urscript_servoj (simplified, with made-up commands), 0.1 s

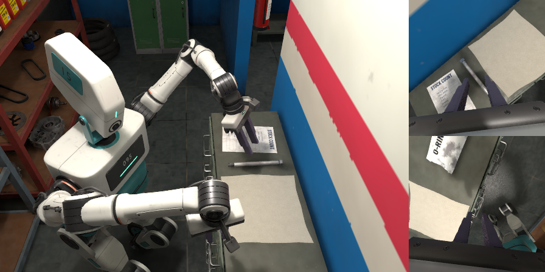R joints 134 13 -128 47 -30 100 -104, 535 -134 114, -5 21 -98, -76 -64 -10, 26. L joints 148 37 -119 93 -67 86 43, 507 227 113, 39 9 -92, -4 -99 -11, 42. Torso joints 229. Base. Camera 694 -540 914, -31 65 -70, 90 43 0
right: servoj([2.3366, 0.2253, -2.2397, 0.8139, -0.5309, 1.7507, -1.8109])
right: rq_move(202)
left: servoj([2.5768, 0.6401, -2.0832, 1.6276, -1.1611, 1.5021, 0.7517])
left: rq_move(171)
set_torso([0.229])
set_base([0.000, 0.000, 0.0000])

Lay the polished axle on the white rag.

right: servoj([2.2716, 0.1999, -2.2014, 0.7456, -0.5556, 1.7304, -1.7161])
left: servoj([2.5522, 0.6054, -2.1546, 1.6104, -1.1889, 1.4742, 1.0809])
set_base([0.000, 0.000, 0.0001])
